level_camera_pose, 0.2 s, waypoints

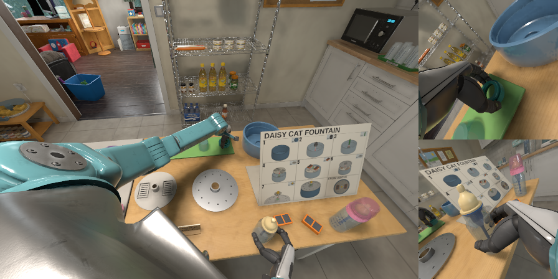R 180 587 158, -35 44 83, 92 0 39, 50, tips 16 13 124, 21 77 125, 5 78 125. L 78 601 580, 0 100 0, -33 0 -94, 51, tips 15 -14 124, 24 -80 125, 7 -80 125. Base. Head 40 45. Camera 643, 0 71 70, 100 0 0
R545647289465544583592500539050t500500500i500500500m500500500 L520650395500600500467500406051t500500500i500500500m500500500 B500500500 E500500

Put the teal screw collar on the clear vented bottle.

R545647289465544583592500539035t503537490i499477494m500485496 L517645387500600500466500406036t501485498i499509499m500506499
